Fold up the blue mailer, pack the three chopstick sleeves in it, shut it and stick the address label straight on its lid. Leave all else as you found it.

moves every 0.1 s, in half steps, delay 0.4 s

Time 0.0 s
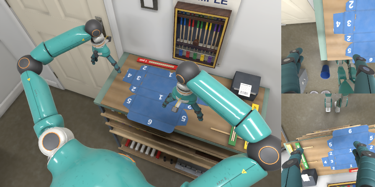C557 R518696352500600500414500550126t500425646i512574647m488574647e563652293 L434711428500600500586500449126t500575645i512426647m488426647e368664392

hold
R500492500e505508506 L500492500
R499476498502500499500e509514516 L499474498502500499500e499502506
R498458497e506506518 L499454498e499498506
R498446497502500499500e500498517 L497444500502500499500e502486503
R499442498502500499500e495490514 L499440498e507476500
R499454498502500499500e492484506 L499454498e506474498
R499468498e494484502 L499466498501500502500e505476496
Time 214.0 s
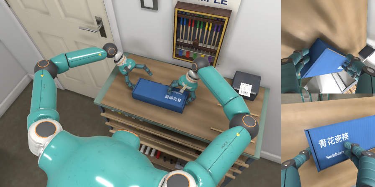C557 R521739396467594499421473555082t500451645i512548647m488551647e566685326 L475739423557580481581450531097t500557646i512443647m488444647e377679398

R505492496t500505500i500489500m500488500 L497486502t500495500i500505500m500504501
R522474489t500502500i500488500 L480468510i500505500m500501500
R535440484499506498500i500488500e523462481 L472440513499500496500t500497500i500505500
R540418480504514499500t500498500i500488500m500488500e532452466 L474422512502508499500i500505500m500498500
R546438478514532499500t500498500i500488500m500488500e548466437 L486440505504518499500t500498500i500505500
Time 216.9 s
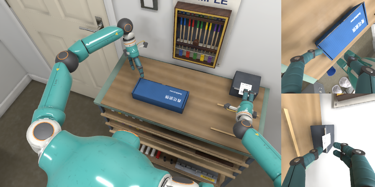C557 R594726381536539585516408536026t500477646i512521647m488520647e587680262 L473722425515592465535462415073t500551646i512479647m488443647e403670400

L504498499511534502500i500505500
L503498498512534499500i500505500
L503500498512534499500t500491500i500504498m500505500
L502500499510534500500t500496500i500502500m500501500
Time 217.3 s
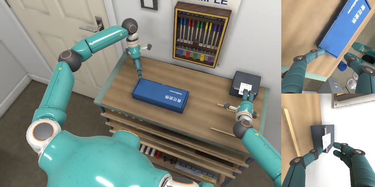C557 R594726381536539585516408536026t500477646i512521647m488521647e587680262 L473722425507595470511470405070t500551646i512484647m488443647e407669400

L503498498510534500500t500494500m500504500
L506498498512534499500t500495500m500504500
L504498499512534499500
L502500499507522500500t500495500m500504500
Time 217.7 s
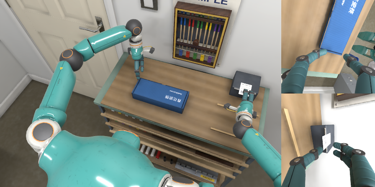C557 R594726381536539585516408536026t500477646i512521647m488521647e587680262 L474721424500598478486478403062t500547646i512490646m488445647e409667400

Lt500495500m500504500
Lt500495500m500504500
Lt500495500m500504500
Lt500495500m500504500
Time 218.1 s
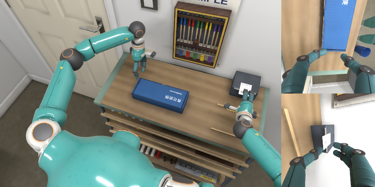C557 R594726381536539585516408536026t500477646i512521647m488521647e587680262 L475721424496599486462486409055t500541646i512490647m488449647e410666400

Lt500495500m500505500
Lt500495500m500505500
Lt500495500m500505500
Lt500495500m500505500
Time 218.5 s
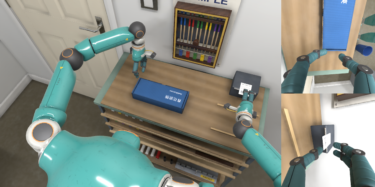C557 R594726381536539585516408536026t500477646i512521647m488521647e587680262 L475721424496599487461486409047t500536646i512490647m488453647e410666400

Lt500495500m500505500
Lt500494500m500505500
Lt500494500m500505500
Lt500494500m500505500
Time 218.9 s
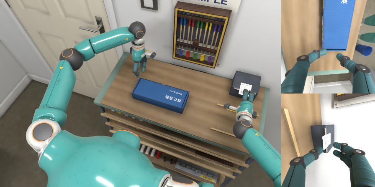C557 R594726381536539585516408536026t500477646i512521647m488521647e587680262 L475721424496599487461486409038t500530646i512490647m488459647e410666400

Lt500494500m500505500
Lt500494500m500505500
Lt500494500m500505500
Lt500495500m500506500
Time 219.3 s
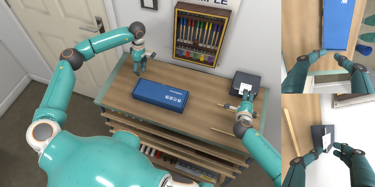C557 R594726381536539585516408536026t500477646i512521647m488521647e587680262 L475721424496599487461486409029t500523646i512490647m488464647e410666400

Lt500495500m500506500
Lt500496500m500506500
Lm500506500
Lm500506500
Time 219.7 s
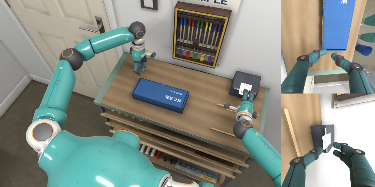C557 R594726381536539585516408536026t500477646i512521647m488521647e587680262 L475721424496599487461486409019t500516646i512490647m488470647e410666400

Lm500506500
Rt500501500i500499500m500499500 Lm500506500
R500510507503500498500t500506500i500495500m500495500 Lm500506500
R500526517509500496500 Lm500506500
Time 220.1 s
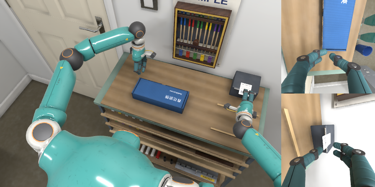C557 R594726381536539585516408536026t500477646i512521647m488521647e587680262 L475721424496599487461486409011t500511646i512490647m488477647e410666400

R502534523514500495500t500505500i500495500m500495500 Lm500506500
R503530525514500495500t500507497i500494498m500494498 Lt500497499i500502499m500503499
R504520522511500494500t500501500i500499500m500499500 Lt500500499i500501500m500504500
R505510521509500496500i500499500 Lt500501500
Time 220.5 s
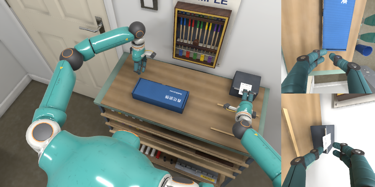C557 R593728383537537585515407534021t500481646i512519647m488518647e587681263 L475721424496599487461486409007t500511646i512490647m488484647e410666400

R506504515i500501501m500501501 Li500499500m500502500
hold
hold
Rt500501500i500499500m500499500
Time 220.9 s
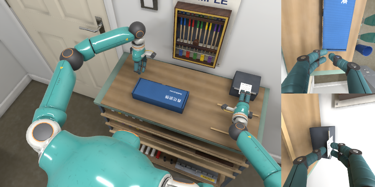C557 R594733387538529588512404526010t500486644i512514646m488513646e586694265 L475721424496599487461486409003t500510645i512491646m488488647e410666400

Rt500505500i500495500m500494500
Ri500495500
Rt500505500i500495500m500494500
Rt500505500i500495500m500494500
Rt500505500i500495500m500495500
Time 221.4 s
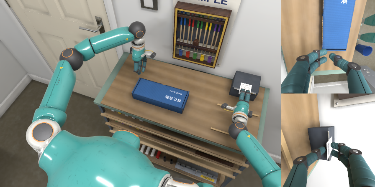C557 R595734389538527589511404524013t500485646i512514647m488514647e585697266 L475721424496599487461486409004t500511645i512490646m488490647e410666400

Rt500501500i500499500m500498500
Rt500503498i500498499m500497498
hold
Rt500505498i500497499m500495498
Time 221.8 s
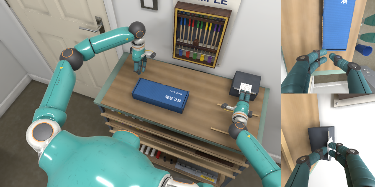C557 R595734389538527589511404524000t500491646i512508647m488507647e585697266 L475721424496599487461486409004t500511645i512490646m488490647e410666400

hold
hold
R501492502494500502500t500503499
R502480506485500506500
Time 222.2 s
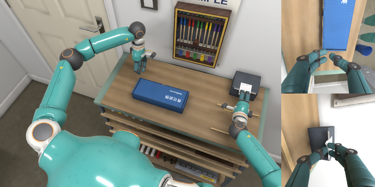C557 R595734389538527589511404524000t500492645i512506646m488507647e585697266 L475721424496599487461486409004t500511645i512490646m488490647e410666400

R502466506477500509500
R502458503474500512500
R481452502477500512500e506424518
R450454503482500509500m500498499e502446523
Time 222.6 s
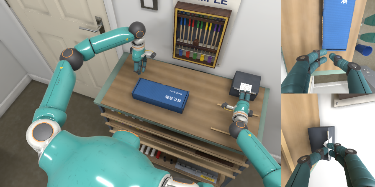C557 R595733389538530588512405528000t500493645i512504646m488507647e586695267 L475721424496599487461486409004t500511645i512490646m488490647e410666400

R422468508486500505500i500499499
R404488514492500503500m500499500
R395496516497500502500i500498499
R395498516
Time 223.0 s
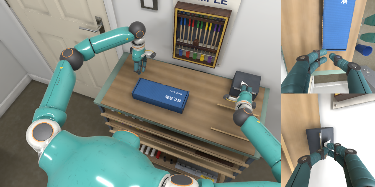C557 R592723390535547581519412543000t500493645i512505646m488505646e588679271 L475721424496599487461486409004t500511645i512490646m488490647e410666400

R393498517498500501500e485532571
R393500517e480530580
R393500517497500502500
R393502517
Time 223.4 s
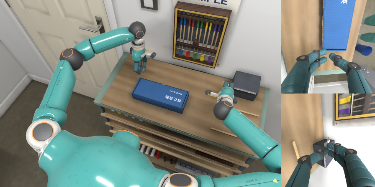C557 R571721393533552579521415548000t500493645i512504645m488505647e587680280 L475721424496599487461486409004t500511645i512490646m488490647e410666400

R392498515498500501500
R394500514497502500500e448526594
R393500517496502501500e440520594
R393500517e434520589
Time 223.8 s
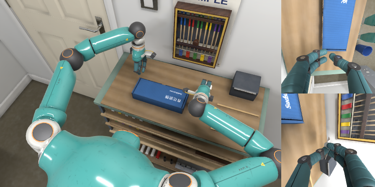C557 R547721396533554578522416550000t500493645i512504645m488505647e583688296 L475721424496599487461486409004t500511645i512490646m488490647e410666400

R393502517497500502500e428520584
R395498516e421514578
R395500516498500501500e414510572
R393500517498500501500e409508565
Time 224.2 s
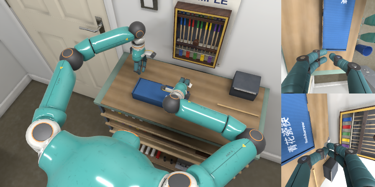C557 R524721400533556576522417551000t500493645i512504645m488505647e572694316 L475721424496599487461486409004t500511645i512490646m488490647e410666399

R392500515497500502500e407504559
R394500514e404502552
R421500511
R466500505
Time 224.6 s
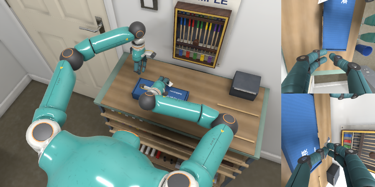C557 R500721403533557575523418552000t500493645i512504645m488505647e555698334 L475721424496599487461486409004t500511645i512490646m488490647e410666400

R496500501
hold
hold
hold
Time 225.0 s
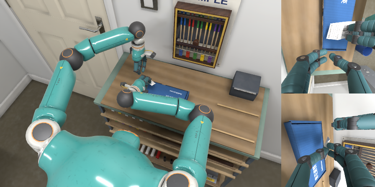C557 R481721406532559574524419554000t500493645i512504645m488505647e535698345 L475721424496599487461486409004t500511645i512490646m488490647e410666399

R501508502493490488500
R503516500488480477500
R503518500488476474500
R501518502488476474500
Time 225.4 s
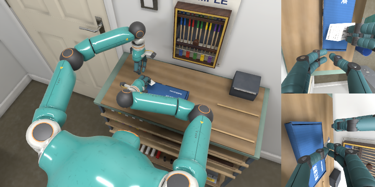C557 R481721406532559574524419553000t500493645i512504645m488505647e535698345 L475721424496599487461486409004t500511645i512490646m488490647e410666399

R501518502488476474500
R502516503487478475500
R501510502491488484500
hold
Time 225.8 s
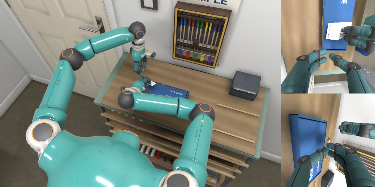C557 R482724406531559575503421561000t500493645i512504645m488505647e536696345 L475721424496599487461486409004t500511645i512490646m488490647e410666399

hold
R500500500
hold
hold
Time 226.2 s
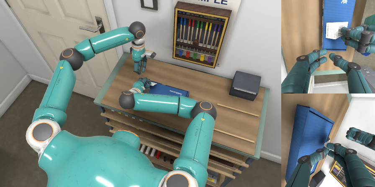C557 R482727406531560574484427566000t500493645i512504645m488505647e537693345 L475721424496599487461486409004t500511645i512490646m488490647e410666399

R499508496501500502500e503500498 L519514486488502507500
R497518492502500503500e503506498 L537528470476502511500
R498522491 L548534464472500513500
R497520492 L543534468472500513500
R494516492 L532530476479502508500
R494518492 L518530484488502504500
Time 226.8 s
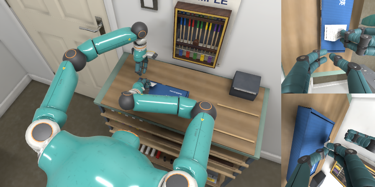C557 R482728406531560574484426566000t500493645i512504645m488505647e537693345 L477723422493598480461479410004t500511645i512490646m488490647e413667399

R496512495 L507526492495500504500
L503524498
L501522502
L500522500
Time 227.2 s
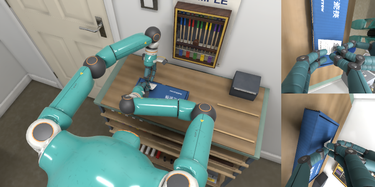C557 R481732404530560575485426565000t500493645i512504645m488505647e537696345 L485730415485592463463461416004t500511645i512490646m488490647e432673393

L500522500
L500520500
L500514500
Li500498502
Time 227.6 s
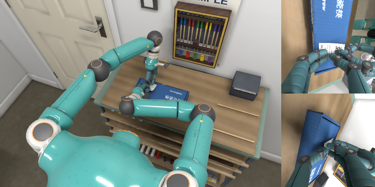C557 R481733403530560574485426565000t500493645i512504645m488505647e537697345 L486735415484591462463459416004t500511645i512490646m488490647e436676391

Lm500495502
Li500495503m500494503
Lt500499500m500493503
Li500493503m500492503
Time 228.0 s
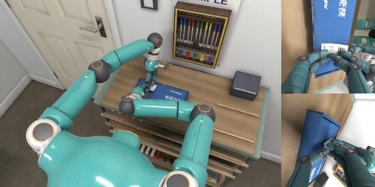C557 R481733403530560574485426565000t500493645i512504645m488505647e537697345 L486737415484591463463459416001t500511645i512493645m488494645e436678391

Li500493504m500491504
R502498503 Li500492504
Li500491504m500490504
Lt500501500i500491504m500489504
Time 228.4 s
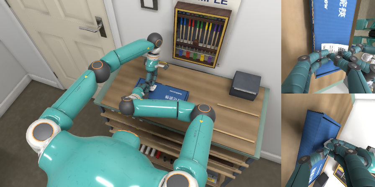C557 R481733403530560574485426566000t500493645i512504645m488505647e537697345 L486737415484591463463460416000t500511645i512494645m488494645e436678391

Li500490504
Lm500488504
Rt500501500i500499500m500499500 Li500489504
Rt500501500i500499500m500499500 Lm500487504
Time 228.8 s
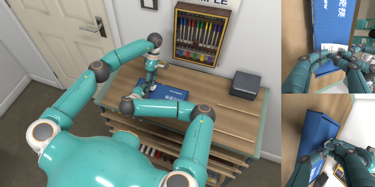C557 R481733403530560574485426565000t500494645i512504645m488505647e537697345 L486737415484591463463459416000t500510645i512493645m488493645e436678391

Rt500498500i500502500m500502500 Li500488504
Rt500497500i500503500m500503500 Lm500487505
Rt500495500i500505500m500505500 Li500488505m500486505
Rt500493500i500507500m500509500 Li500487505
Rt500492501i500506501m500510500 Lm500486505
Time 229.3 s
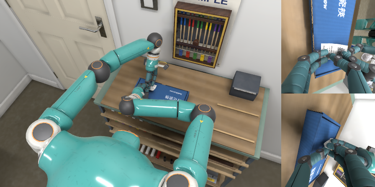C557 R481733403530560574485426565000t500494645i512504646m488505647e537697345 L486737414484591462463459416002t500511645i512492646m488492646e436678391

Rt500492501m500510501 Li500487504m500486504
Rm500509501 L499514498500500500500i500487504m500486504
Rt500496500m500509501
Rm500510502
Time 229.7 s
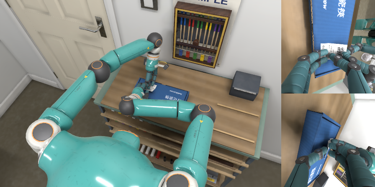C557 R481733403530560574485426565004t500488645i512510646m488508646e537697345 L486737415484591462463459416003t500511645i512491646m488491646e436678391

hold
Rt500499500m500511503 Lt500501501
Rt500500501
Rt500501501m500511504 Lt500502501
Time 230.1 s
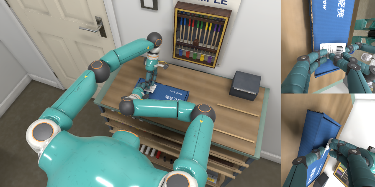C557 R481733403530560575485426565012t500483645i512513647m488510644e537697345 L486737414485591462463459417003t500510645i512490647m488490647e436678391

R499496498498500501500m500511504
R493494488495500504500t500501500m500511504 Lm500487504
R491494477491500504500t500502499
R486494471491500504500t500503499 Lt500502500
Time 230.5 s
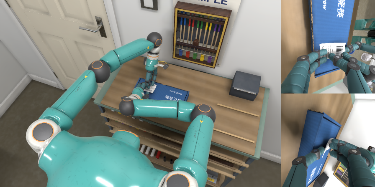C557 R481733403530560575485426565012t500483646i512513647m488512645e537697344 L486737414485591462463459417003t500510646i512490647m488490647e436678391

R505492464488500507500m500503500
R545488459480500510500t500503499m500494498e555490477 Lt500500499
R579488466476500511500m500492497 L498502504504500499500t500499500
R589486472474500512500m500493498 L497482502510500497500t500499500i500488503
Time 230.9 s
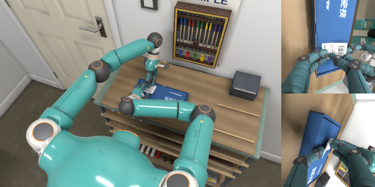C557 R480733400529563572487428568017t500483647i512513647m488521649e537697344 L486737414484591462463459417004t500512646i512491647m488491646e436678391

R588482477477500509500m500496499 L496474498517498492500
R588476487483500508500 L493478490526498488500i500501499m500501500
R590474493486500505500 L490492483530500487500i500509497m500509497
R590476498486500505500e563466444 L490500480532500486500i500510497m500511496
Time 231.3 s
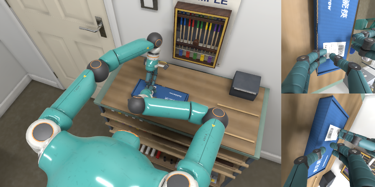C557 R491730392524575562491438578012t500486646i512513647m488516647e547696340 L486736414485592464463461416009t500512645i512486648m488486648e435677392

R591474502488500504500 L494508482528500487500i500507498
R590472503489500506500 L495516486518500491500m500504499
R568482502491500504500 L496526491511500494500
R533492501 L499530496
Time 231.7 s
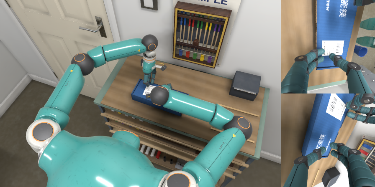C557 R508726389520582553494447584010t500486646i512513647m488514646e564692328 L485732413492598481461479410012t500511646i512483649m488482649e420672398

L499526498e501506502
L500516500
L500506500
L500488500
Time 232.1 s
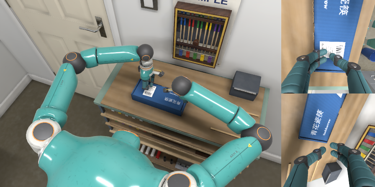C557 R527720389516587546496454589010t500486646i512513647m488514646e574685317 L484736410500600497460497408005t500511646i512489647m488489647e410672400

R501500502 L496476491m500501500
L488476477
L486494471
L492512479
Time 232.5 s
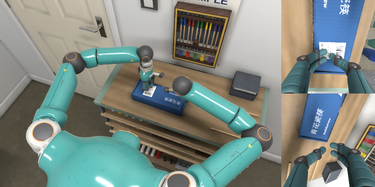C557 R527720389516587546496454589010t500486646i512513647m488514646e574685316 L484737410499600497460497408004t500511645i512490647m488490647e410672400

L496524491
L499530498
L500524500
L500518500
